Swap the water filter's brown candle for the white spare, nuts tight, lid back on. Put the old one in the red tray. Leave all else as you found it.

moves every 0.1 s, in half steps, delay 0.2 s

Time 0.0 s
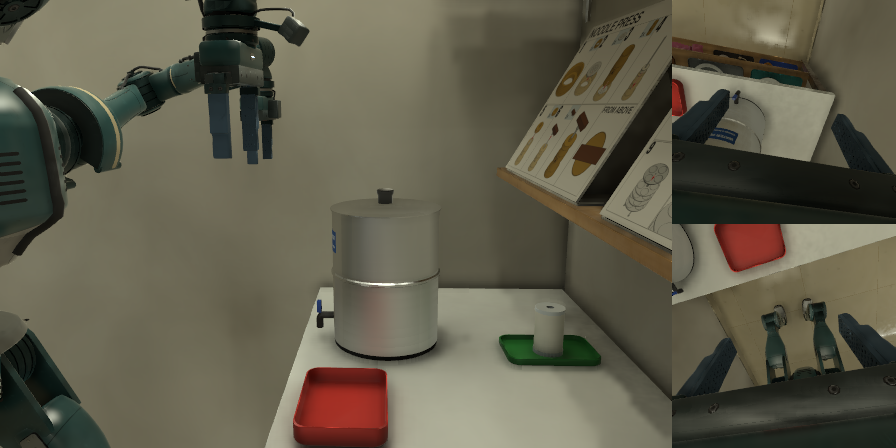C511 R469513431500600500488500401110e434470365 L459526548500600500511500599110e391490573

hold
L498496484e496480495
L494492462e495456486
L490488438e501448482
L488484422
L490482418
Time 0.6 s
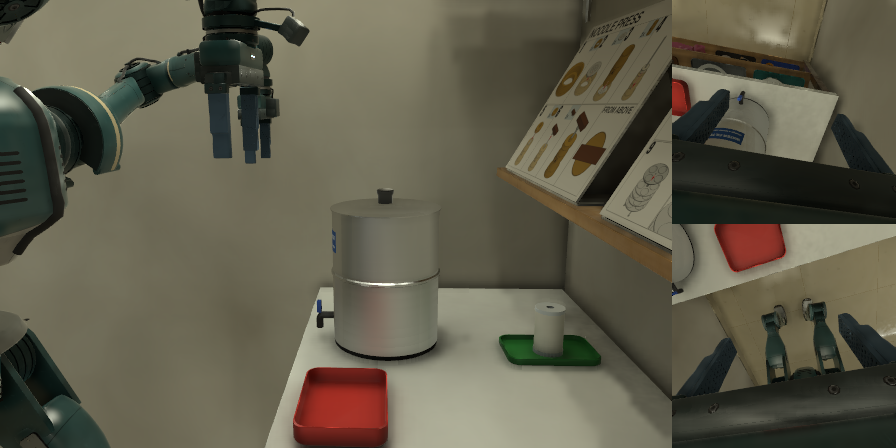C511 R468513431500600500488500401110e434470365 L458525541501600501511499599110e391483571

L491484420
L490484428
L491486440
L495492459
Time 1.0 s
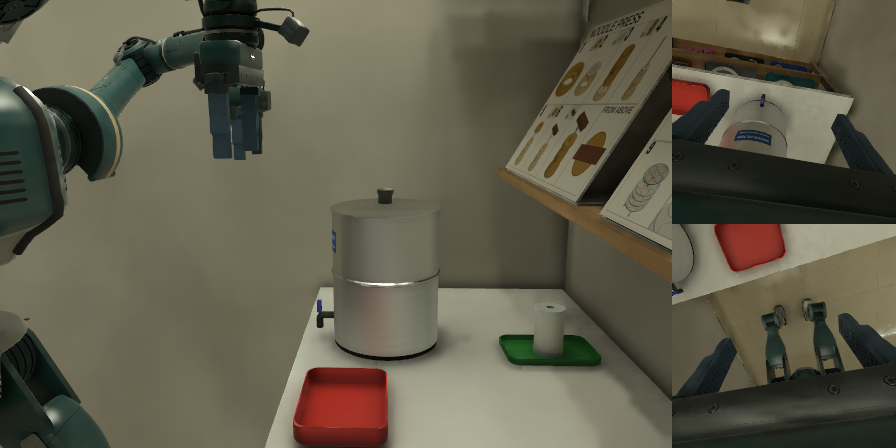C511 R469513431500600500488500401110e434470365 L457521524501600501512499599110e394472565

L499498481
hold
hold
hold
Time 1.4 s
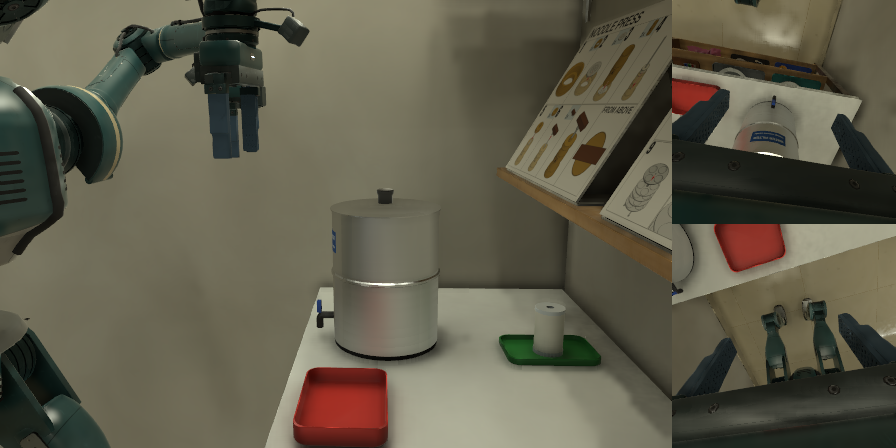C511 R469513431500600500488500401110e434470365 L456520518501600500511500599110e395469563

B502501504
B507502514
L501500502 B515504529
B522506543
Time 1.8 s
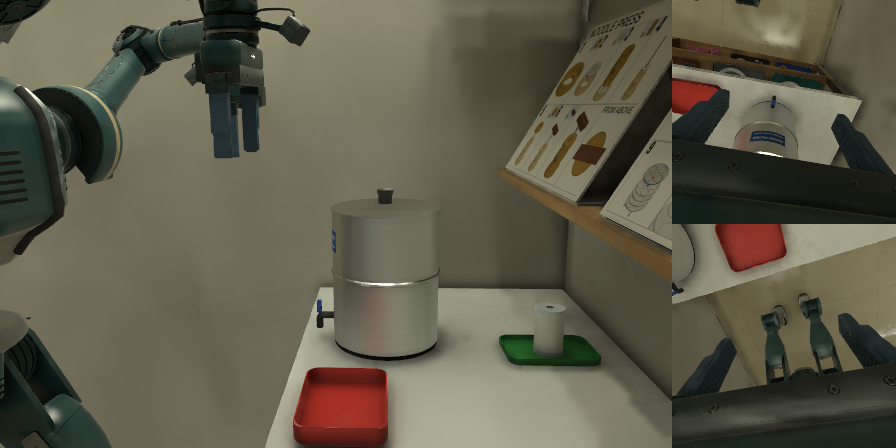C511 R469513431500600500489500401110e434470365 L456520519501600500511500599110e395469563

B528509554
B533511563
B536512570
B538512574
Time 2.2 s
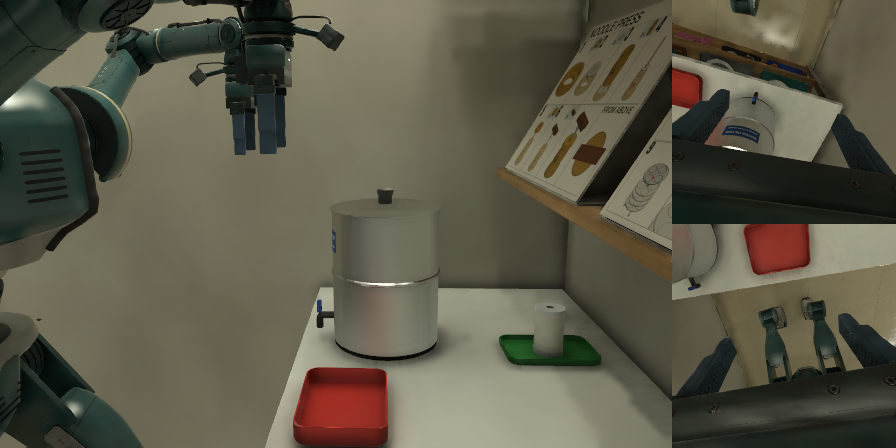C511 R480513448500600500503500400110e452470375 L455520533501600500497500600110e389469567

B538512575
B537512572
B533511566
B529510558
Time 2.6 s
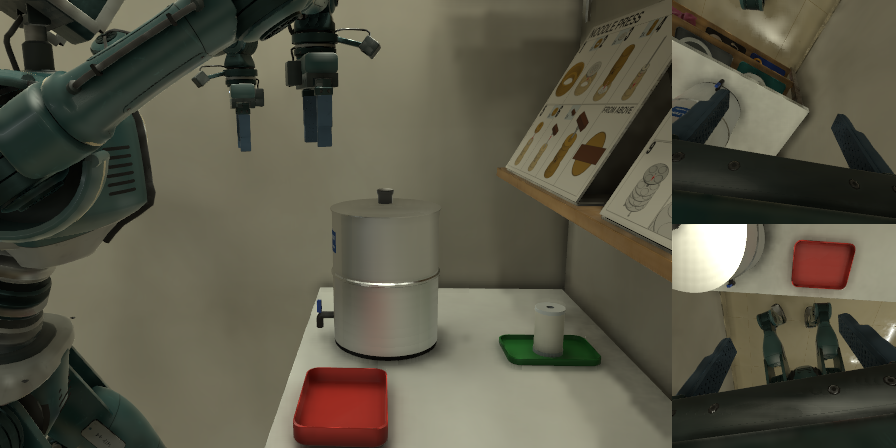C511 R494513481500600500527500404110e487470406 L449520557501600500473500596110e375469575

B524508548
B518505535
B511503521
hold
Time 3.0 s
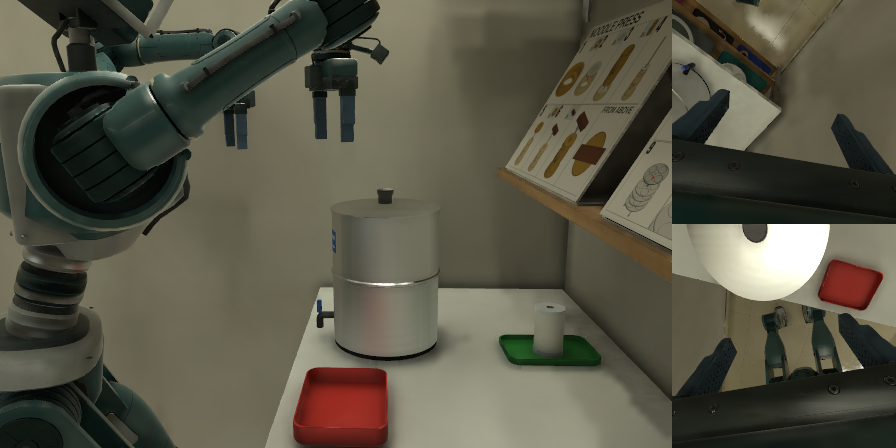C511 R498513500500600500540500408110e500470424 L443520570501600500460500592110e368469577

hold
hold
hold
hold
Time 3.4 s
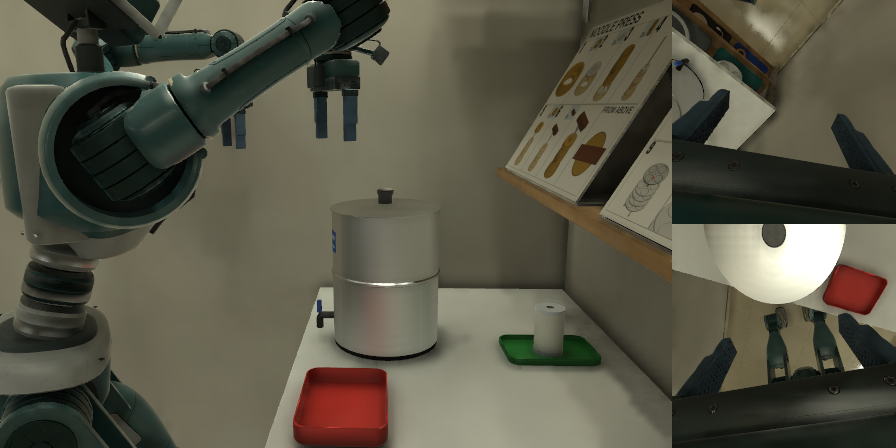C511 R498513503500600500542500409110e504470429 L441520571501600500458500591110e366469577

hold
hold
R519514506500502500488 L500500500500534500489
R538528512500504500475 L500500500500566500480
R549538516500504500500 L500502500500578500500
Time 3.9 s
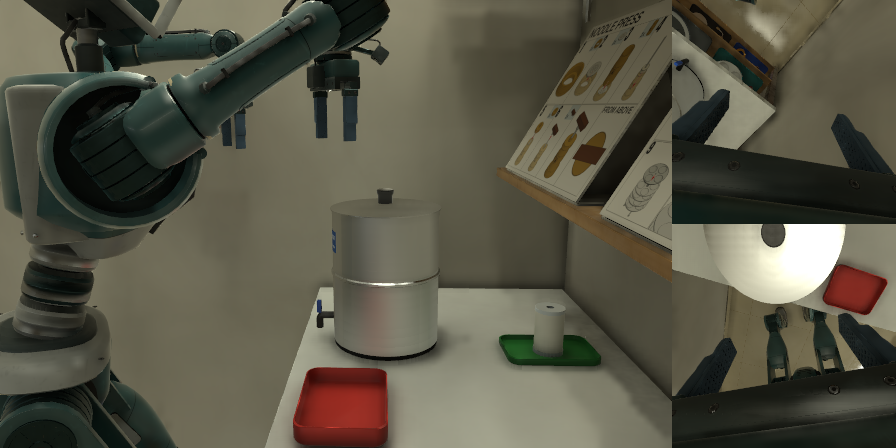C511 R499513504500600500542500409110e504471429 L441520571501600501460500592110e366470578

R551538515500504500471 L500500500500580500484
R549538513500506500500 L500500500500582500500
R551538515500506500480 L500500500498580501493
R552538517500506500500 L500500500498580501500
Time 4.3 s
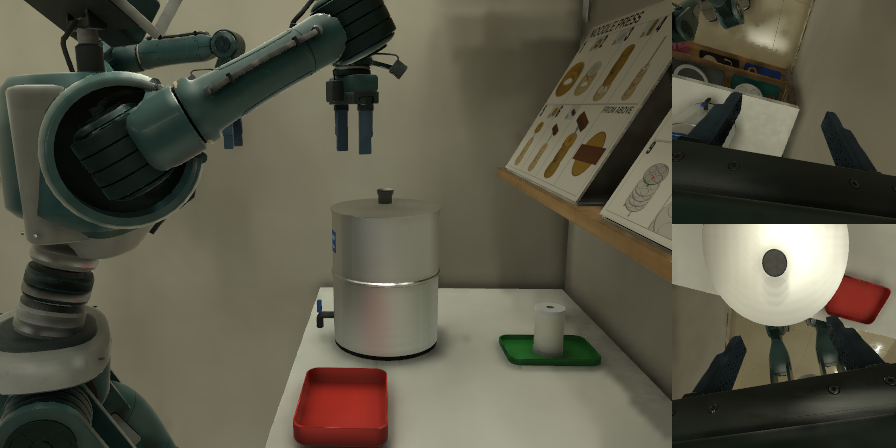C511 R508520507500600500540500408082e506475432 L441520571501600501510499600082e367474581

R552538517500506500500 L500500500500580500493
R548536515 L500500500500580500500
R544532513502502499500 L500500500500580500493
R526520508502502499500 L500500500500580500500
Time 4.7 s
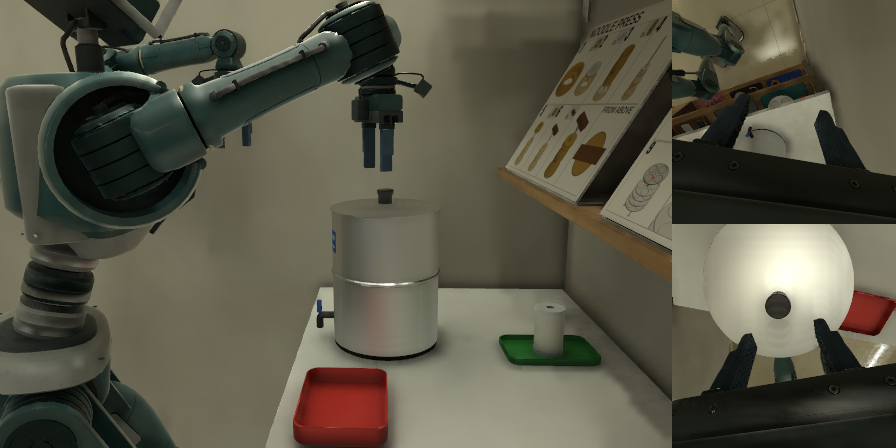C511 R520529510500600500535500406062e508482437 L441520571500600500570500572068e368478584

L500500500500580500492
L500500500500580500500
L500500500500580500493
R502500499 L500500500500580500500
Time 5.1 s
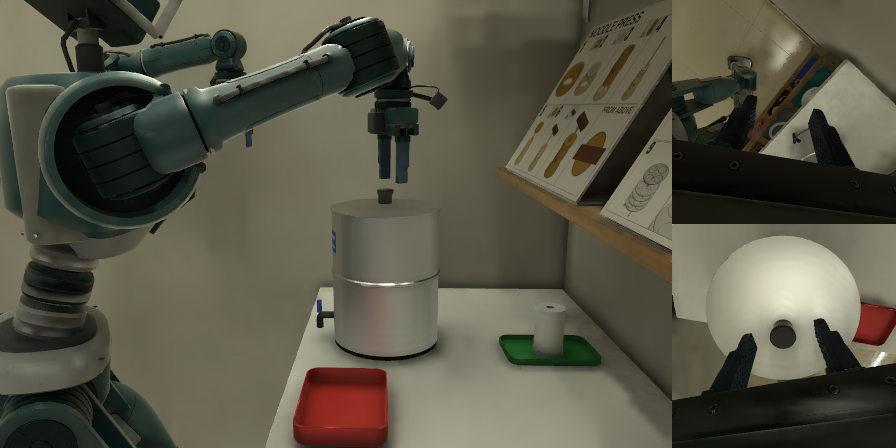C511 R524533512500600500534500406062e508484438 L441520571500600500598500520053e369481585

L500500500498580501500
L500500500499580498500
L500500500499580498500
L500500500500580500500
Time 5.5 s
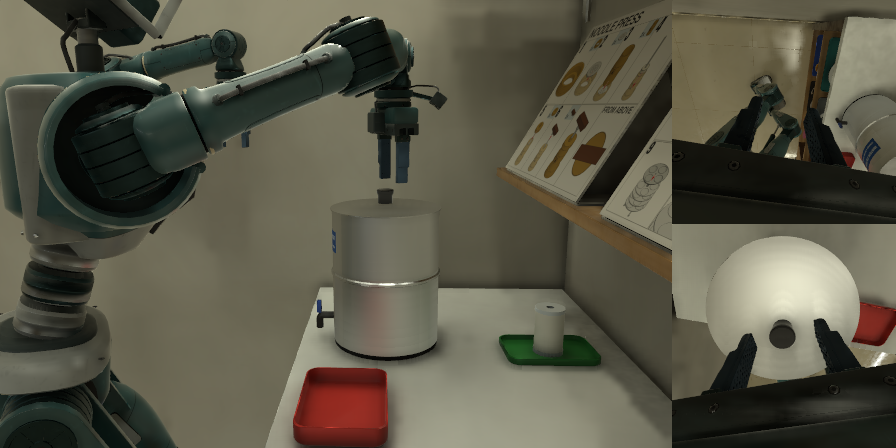C511 R525533512500600500534500406062e508484438 L441520571500600500592500462046e370483586

L500500500500574500500
L500500500500546500500
L500500500500518500500
hold
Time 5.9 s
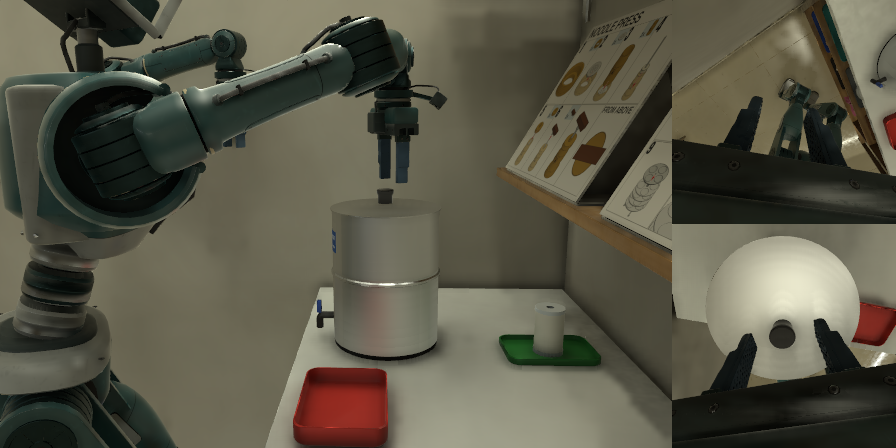C511 R525533512500600500534500406062e508484438 L441520571500600500559500419046e370484587

hold
R490508500500500500485
R481518501500500500481
R481528501
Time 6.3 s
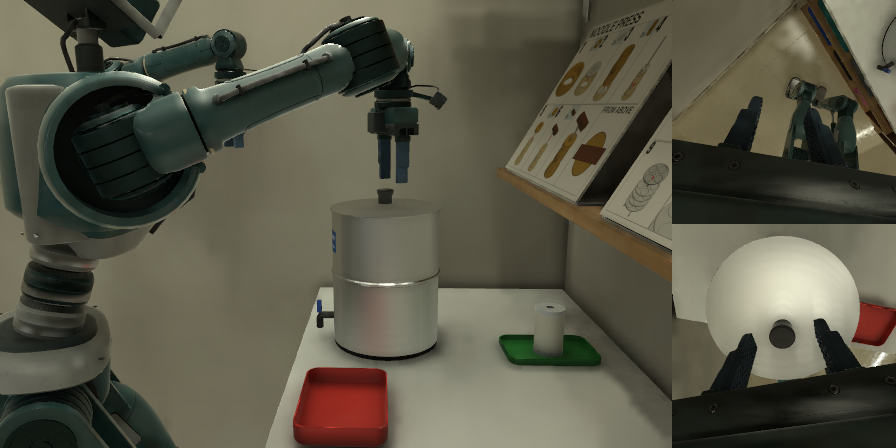C511 R524533512500600500534500406062e508484438 L441520571500600500556500417046e370484587

R488534501e503506498
R494534499
R497526500
R498514501
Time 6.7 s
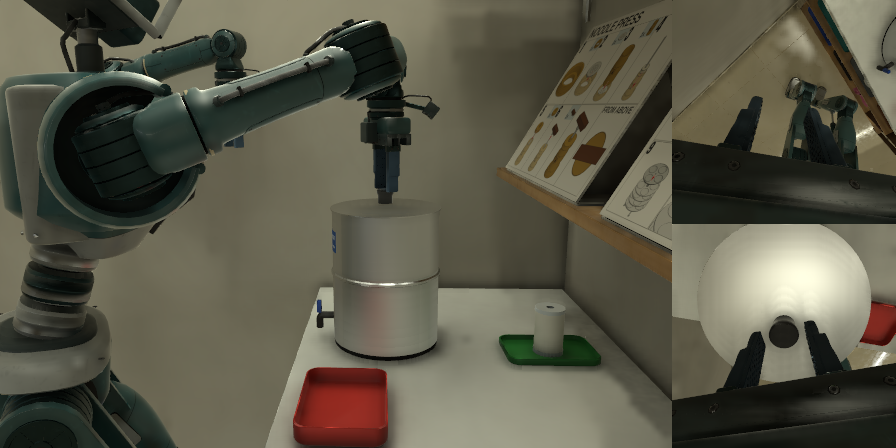C511 R521538512500600500534500406043e509486437 L441520571500600500556500417046e370484587

hold
R500500500
R500500500500500500474
hold
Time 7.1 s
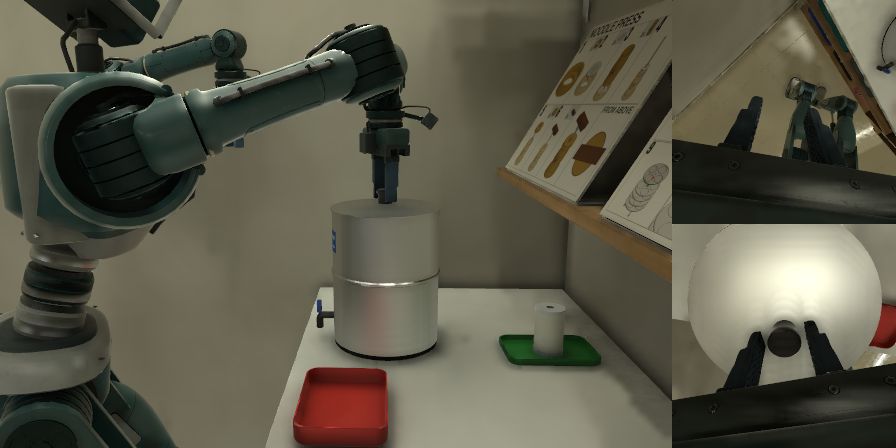C511 R521542512500600500534500406043e509487437 L441520571500600500556500417046e370484587

hold
hold
hold
hold
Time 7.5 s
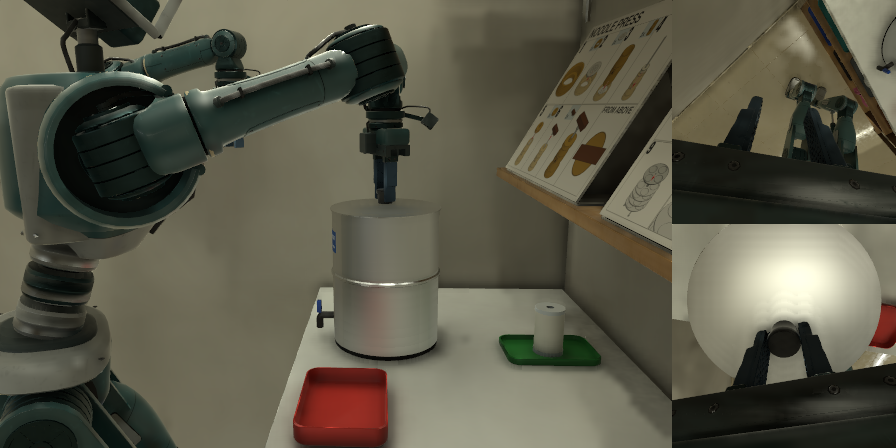C511 R521542512500600500534500406031e509487437 L441520571500600500556500417046e370484587

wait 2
R500476497
R506454491
R518450470
R529464442
R541476420
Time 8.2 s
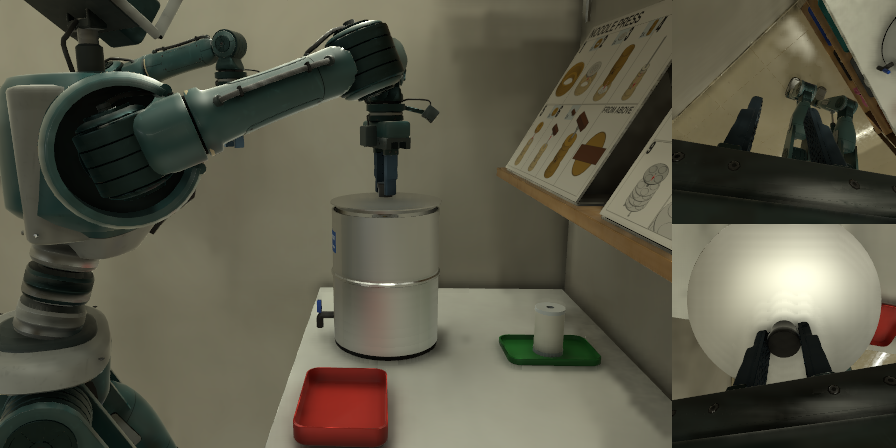C511 R522536511500600500534500406031e509484435 L441520571500600500556500417046e370484587

R547484409
R548492403e509496417
R548496403
R548502403
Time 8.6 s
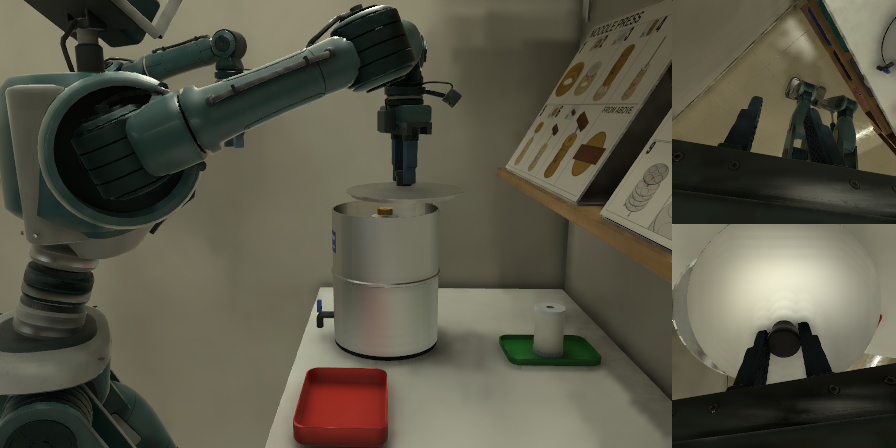C511 R530532496500600501534501406031e511483422 L442520571500600500556500417046e370484587

R548508403
R548522406
R545538413
R535562430e498528450
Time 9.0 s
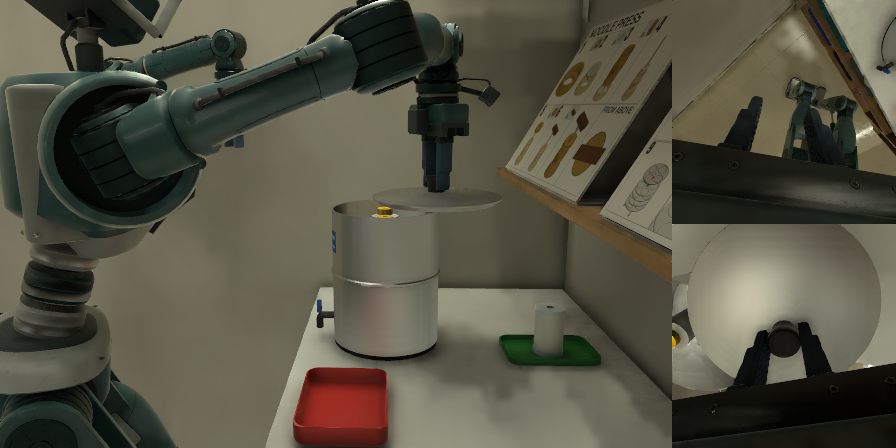C511 R542533472500600501534501406031e512486401 L442520571500600500556500417046e370484587

R527584448e500532463
R518598464e504540475
R514602475e505544484
R513604481e506542491
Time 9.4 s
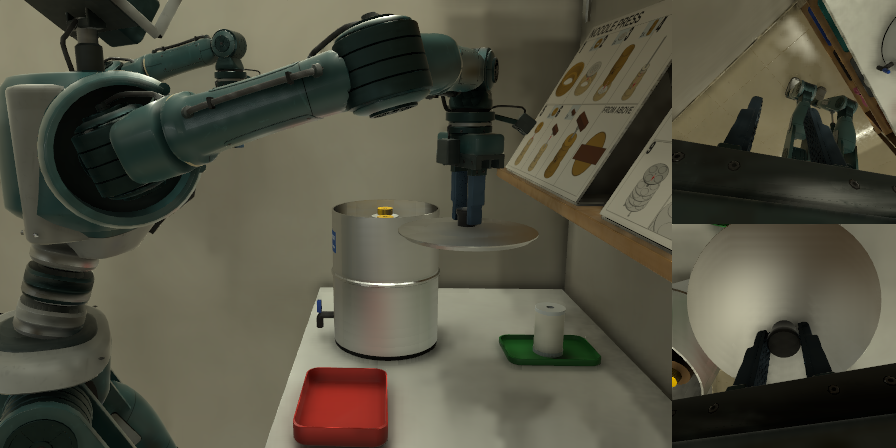C511 R549548459500600500534500406031e512494392 L441520571500600500556500417046e370484587

R511604482e505542494
R511604482e506540501
R510606480
R512604479
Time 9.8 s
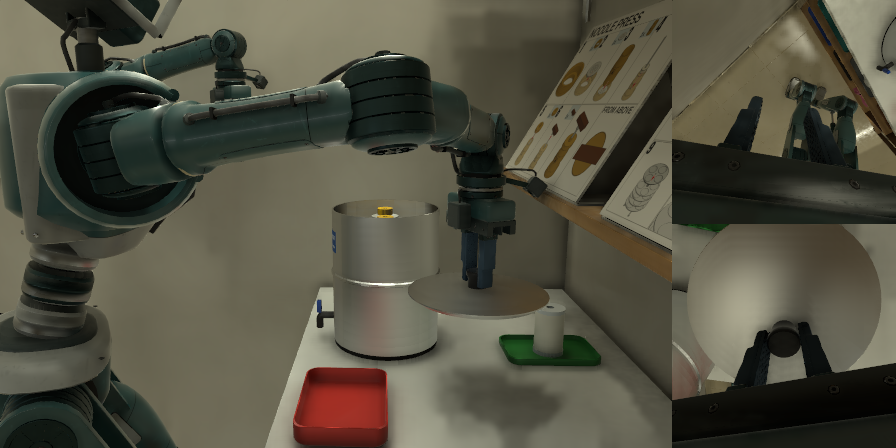C511 R552568455500600500534500406031e513501391 L442520571500600500556500417046e370484587

R512602479
R510594483
R506582488
R504562495
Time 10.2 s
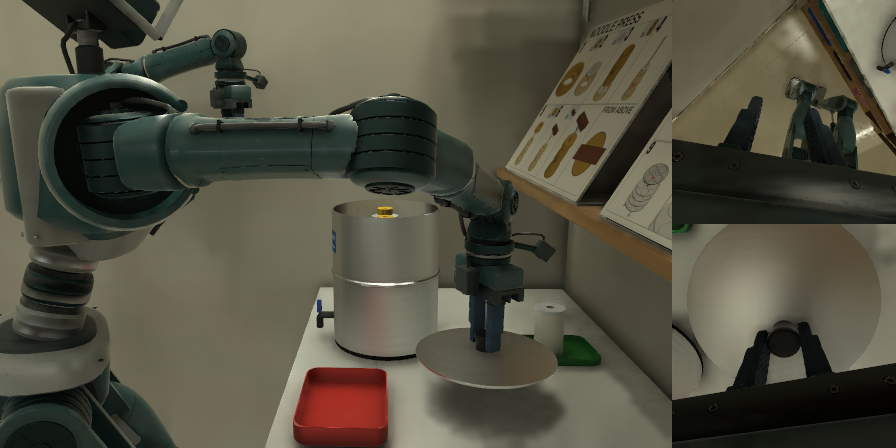C511 R555593450499600500534501406031e514513392 L442520571500600500556500417046e370484587

R502544499
R500522500
hold
hold
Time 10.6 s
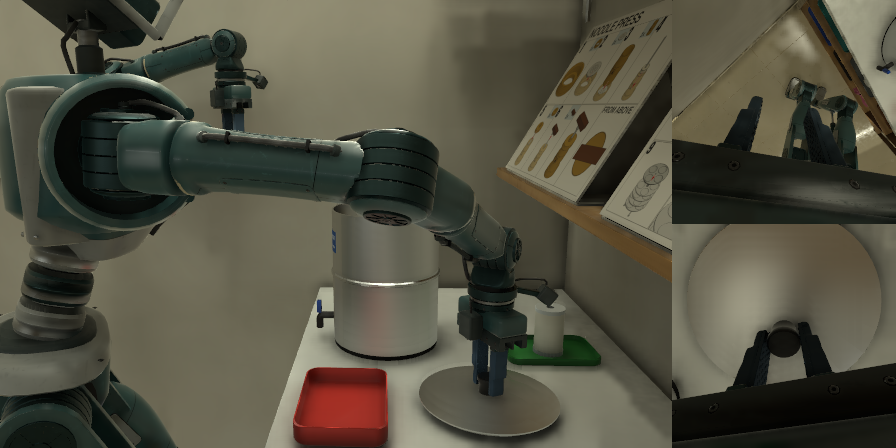C511 R556606449500600501534501406031e514518394 L441520571500600500556500417046e370484587

hold
R500500500
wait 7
R500500500500500500525
hold
hold
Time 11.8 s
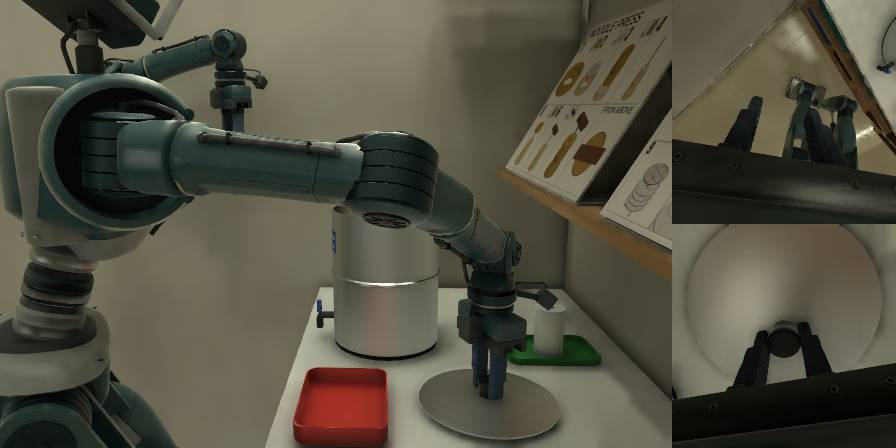C511 R556606449500600501534501406031e514518394 L441520571500600500556500417046e370484587

hold
hold
hold
R500492500
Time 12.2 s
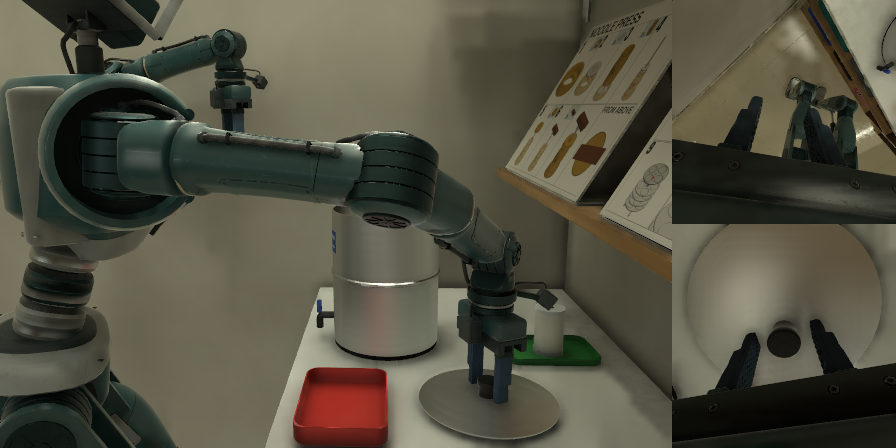C511 R556606449500600501534501406056e514518394 L441520571500600500556500417046e370484587

R500466500
R497436500500498500500
R487412499498494501503
R474402502498488501500
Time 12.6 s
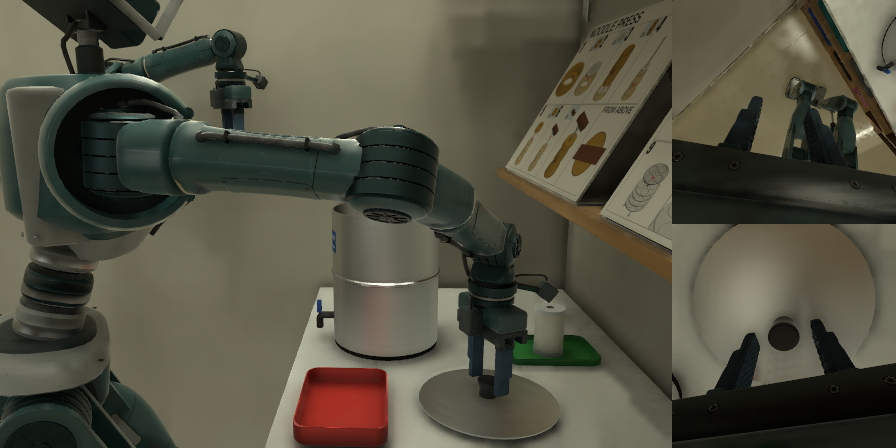C511 R555599449500600501535501406056e514515392 L442520571500600500556500417046e370484587

R460402502500484500500
R450408502500482500500
R442410503500482500500e482460466
R438414503498480501504e483456473
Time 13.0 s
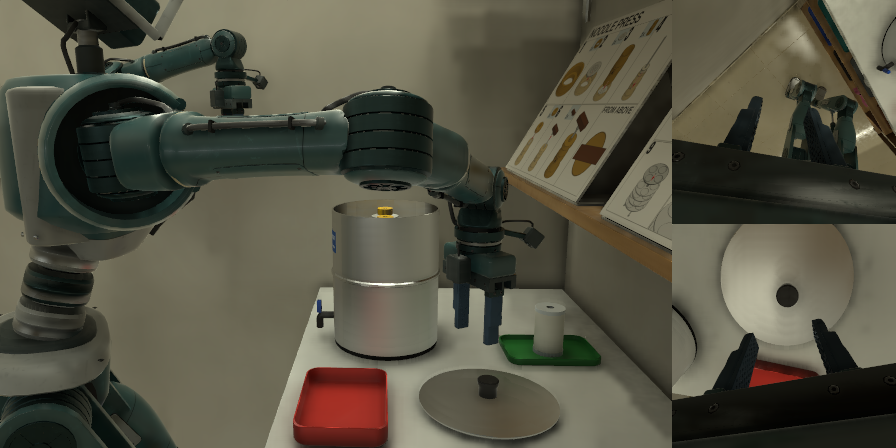C511 R547578449500600500545500410059e511506385 L441520571500600500556500417046e370484587

R435414503500478503500
R432416502500478503500
R432418502500480500500
R431420504500480500500
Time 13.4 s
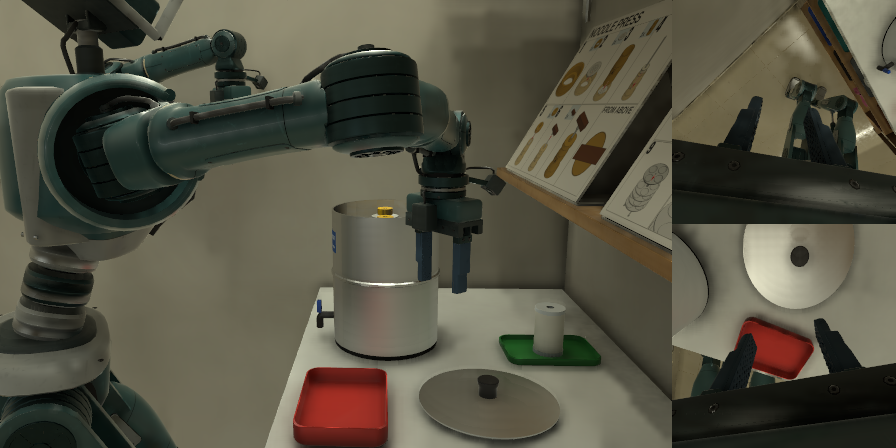C511 R534559449500600500558500418063e507498379 L441520571500600500556500417046e370484587

R431420504501482502500
R435424503500484503500
R444434501498488501500
R455448503498492501500e491470501
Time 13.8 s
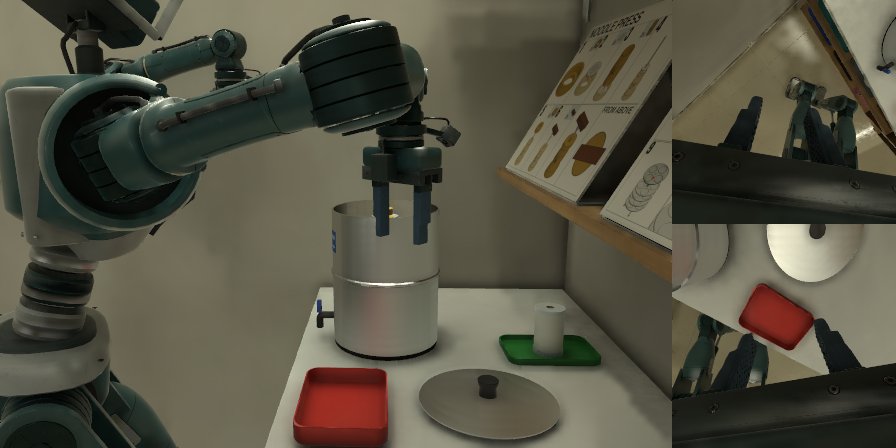C511 R519542450500600500568500427063e504492375 L441520571500600500556500417046e370484587

R475472503e494482499
R491492501501498502500e498496501
R500502500
hold
